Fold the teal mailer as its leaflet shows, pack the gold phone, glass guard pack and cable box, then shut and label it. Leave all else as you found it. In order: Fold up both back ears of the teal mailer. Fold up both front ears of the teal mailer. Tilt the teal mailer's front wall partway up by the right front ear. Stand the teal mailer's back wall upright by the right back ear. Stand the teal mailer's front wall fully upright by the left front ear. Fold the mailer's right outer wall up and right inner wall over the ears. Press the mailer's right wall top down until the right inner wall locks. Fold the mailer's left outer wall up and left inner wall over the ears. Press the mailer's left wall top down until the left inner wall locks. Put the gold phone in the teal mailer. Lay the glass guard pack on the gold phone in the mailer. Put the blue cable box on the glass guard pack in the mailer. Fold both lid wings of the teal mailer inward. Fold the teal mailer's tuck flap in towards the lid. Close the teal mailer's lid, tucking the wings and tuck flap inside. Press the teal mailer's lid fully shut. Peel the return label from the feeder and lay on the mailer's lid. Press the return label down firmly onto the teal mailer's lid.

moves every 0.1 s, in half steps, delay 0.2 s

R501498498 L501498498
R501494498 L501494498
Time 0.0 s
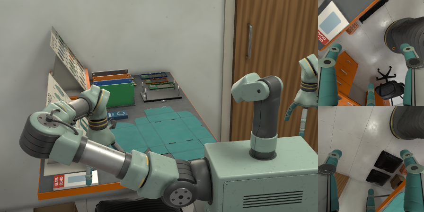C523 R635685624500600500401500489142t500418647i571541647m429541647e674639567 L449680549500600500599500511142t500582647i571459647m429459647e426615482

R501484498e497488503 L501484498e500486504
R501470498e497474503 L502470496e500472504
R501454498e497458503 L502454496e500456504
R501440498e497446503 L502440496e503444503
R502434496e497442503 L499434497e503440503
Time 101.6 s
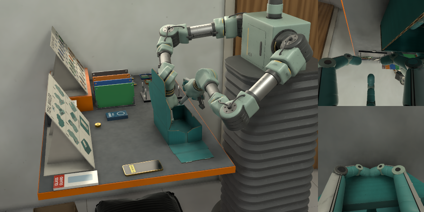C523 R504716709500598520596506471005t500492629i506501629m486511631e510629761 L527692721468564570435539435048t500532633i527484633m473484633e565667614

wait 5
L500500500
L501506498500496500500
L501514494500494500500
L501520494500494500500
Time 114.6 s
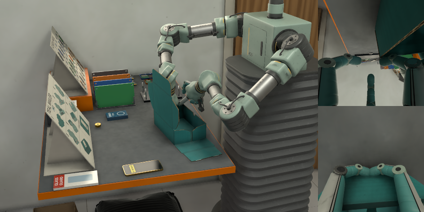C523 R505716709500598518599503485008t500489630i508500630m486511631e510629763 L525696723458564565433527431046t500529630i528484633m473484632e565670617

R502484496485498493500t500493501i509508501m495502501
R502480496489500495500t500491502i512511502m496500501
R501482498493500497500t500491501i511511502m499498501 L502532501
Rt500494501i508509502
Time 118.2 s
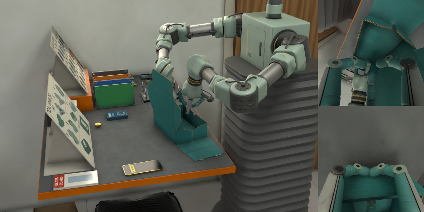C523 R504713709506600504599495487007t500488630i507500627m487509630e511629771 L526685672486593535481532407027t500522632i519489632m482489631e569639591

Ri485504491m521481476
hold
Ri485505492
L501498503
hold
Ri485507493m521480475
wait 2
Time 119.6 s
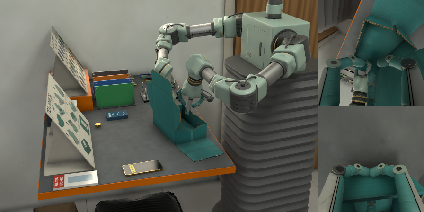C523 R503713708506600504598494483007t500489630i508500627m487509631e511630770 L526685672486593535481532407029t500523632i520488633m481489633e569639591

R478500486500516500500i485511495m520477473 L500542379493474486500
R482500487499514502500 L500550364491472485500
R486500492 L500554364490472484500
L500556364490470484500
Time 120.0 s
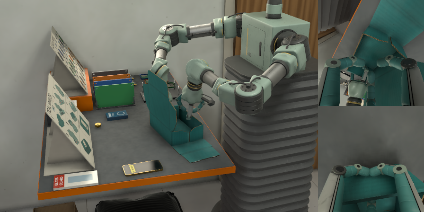C523 R499713705507600504597494475007t500489630i508500628m488510631e510630768 L525690659488594531492530405029t500523632i520488633m481489633e577640584

R498500499i486511495 L500552364490470484500
L498548363489470486500
L498554368488470488500
Ri487511496m521477472 L499558381488472488500
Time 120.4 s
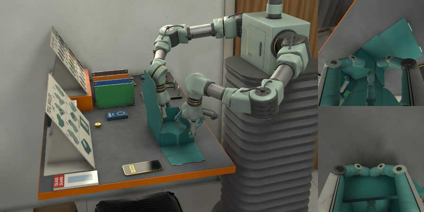C523 R497713704507600503596495472007t500489630i507501628m487509631e510631767 L525698639492597525509525404029t500523632i520488633m481489633e585640579

L500546417491480491500
hold
hold
hold
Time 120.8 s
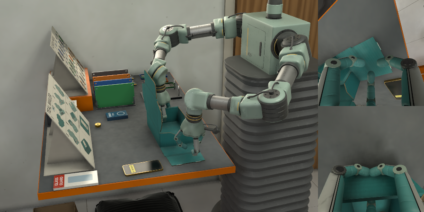C523 R497713704506600503596495472007t500489630i507501628m487509631e510631767 L525708618495598518526518405029t500523632i520488633m481489633e591641576

L501498503
Rt499512489i488512497
Rt500506495i496502499m514487487 L499500502
Rt500501500i499500500m501500500 L497504501
R504484502499500508500t500498500i501501500m499501500 L496508498
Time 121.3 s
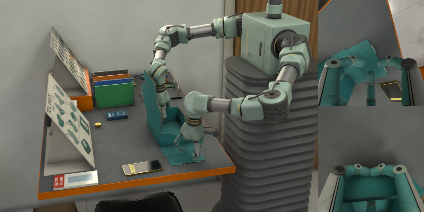C523 R497713704506600503596495472007t500489630i507501628m487509631e510631767 L525709617495598517527517405029t500523632i520488633m481489633e591641576

R505456502494496519500t500497500i503502500m498501500 L495510498500502500500
R508420501491496525500t500496500i504502500m497502500 L495512498
R506388501492496518500t500492501i509507502m493503501 L495510498
R514388478t500492501i509508503m493503501 L496508498
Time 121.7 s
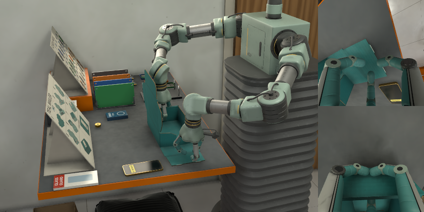C523 R497710704501600502596500473011t500486630i509501628m485510631e510629768 L524710616496598517526518405029t500523632i520488633m481489633e590642577

R526412437t500494501i507507503m497501501 L498504499
R535466413t500497501i504504502
R531524415i503503502
R520576441502500496500t500499501m501499500
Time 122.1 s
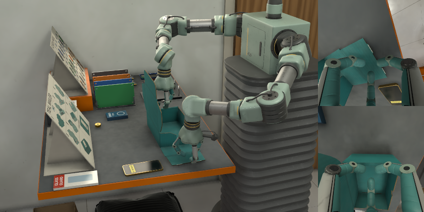C523 R501694697495600499596505474028t500478632i518510631m479512632e509619766 L523712616496598517526518405029t500523632i520488633m481489633e590643577

R510612472501500492500
R503624493502500490500
R502618501
R501590503
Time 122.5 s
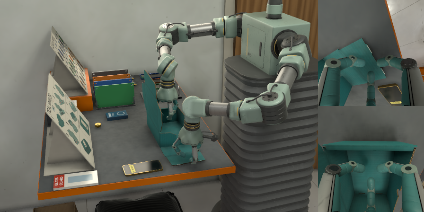C523 R503709689499600500597501474030t500477633i520511632m480512632e510629757 L523712615496598517526518405029t500523632i520488633m481489633e590643577

R504554502
hold
hold
Rt500503500i496498499m504497499
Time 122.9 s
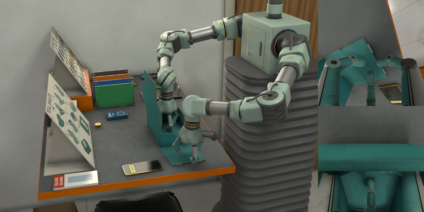C523 R503717689499600500597501474029t500477631i520511630m481511630e511635755 L524712616495598517526518405029t500523632i520488633m481489633e590643577

Rt500508498i490495496m509494496
Rt500511496i486492493m514492493
Rt500508498i489494495m510494495
Rt500501503i497498501m502498501
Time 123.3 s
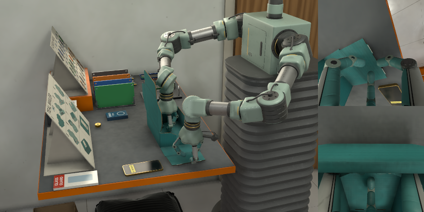C523 R502719689499600500597501474012t500484626i512506626m489507626e511636755 L523712616496598517526518405029t500523632i520488633m481489633e589643577

Rt500497505i503502504m496502504 L501494503
Rt500495505i505504505m494503505
Rt500494506i507505506m493504506
Rt500493506i508505506m492505506
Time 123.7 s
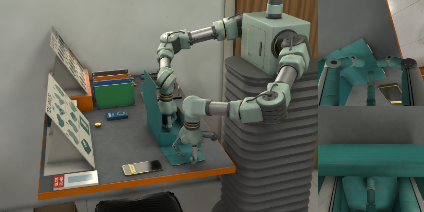C523 R502719689499600500597501474005t500486625i509504625m492504625e511636755 L523712616496598517526518405029t500523632i520488633m481489633e589643577

Ri508506506m492505506
Rt500493506m492505506
Ri508506506m492506506 L499500502
Rt500493506 L500512500500502500500
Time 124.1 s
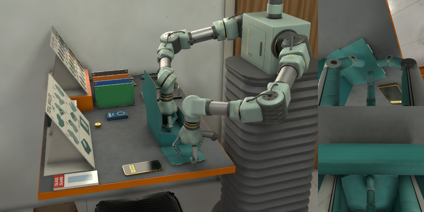C523 R503718689499600500597501474010t500485626i511506626m489505626e511636755 L523712616496598517526518405029t500523632i520488633m481489633e589643577

Rm492505506 L502526501
Ri507505506 L501530503
Rm493505506 L502526505
L498514514
L495504522
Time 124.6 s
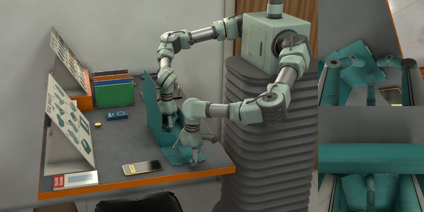C523 R503718689499600500597501474013t500484627i513506626m488506627e511636755 L523716616496598517525518405029t500523632i520488633m481489633e589645578

L495492520504500502500
L499482513508500501500
L499474508514500504500t500499501e510490492
L499466506520500505500
